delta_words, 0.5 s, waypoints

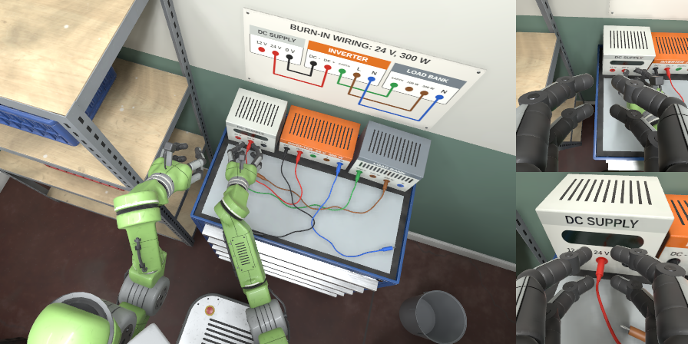R -24 1042 475, 15 43 89, 99 -1 -16, 18, tips 18 -17 146, 18 17 146, -18 17 147, -18 -17 147. L -164 826 363, 24 64 73, 95 0 -31, 18, tips 18 17 146, 18 -17 146, -18 -17 146, -18 17 146. Base. Camera 1141, 1 93 36, 100 -1 0

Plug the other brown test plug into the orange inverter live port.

R right 32 up 5 near 38 ccw 35 open 1t500500500i500500500m500500500r500500500 L right 1 tipaway 0 close 1t500500500i500499500m500500500r500500500 B500500500
